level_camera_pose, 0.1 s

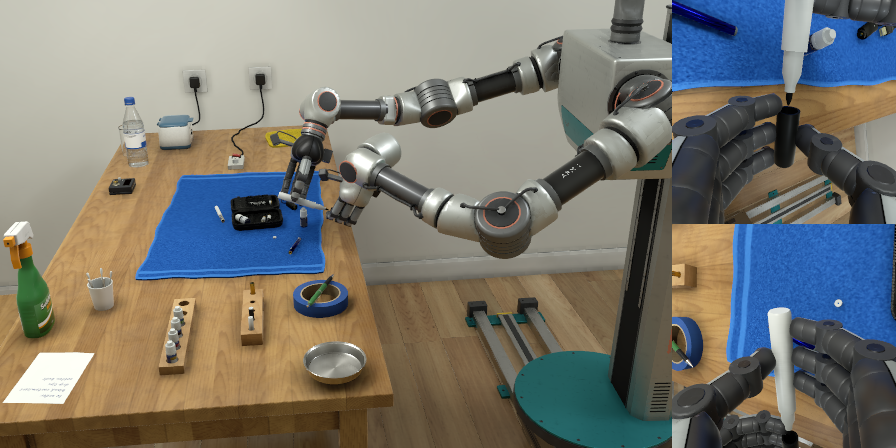R -116 651 1619, -30 80 -52, -22 48 85, 9, tips 0 -15 145, 23 13 147, 0 12 146, -23 12 147. L -10 693 1612, -38 78 49, 14 -48 87, 10, tips 0 16 144, 23 -11 146, 0 -12 146, -23 -12 146. Base. Camera 769, -1 41 91, 100 3 0
R471663655470580448478548585009t500500500i500500500m500500500r500500500 L498673653462578549514452587010t500500500i500500500m500500500r500500500 B500500500

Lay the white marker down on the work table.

R469662655470580448479547585000t500525488i500487495m500487495r500485494 L501674653462578549514452587000t500477489i500514493m500514494r500512495
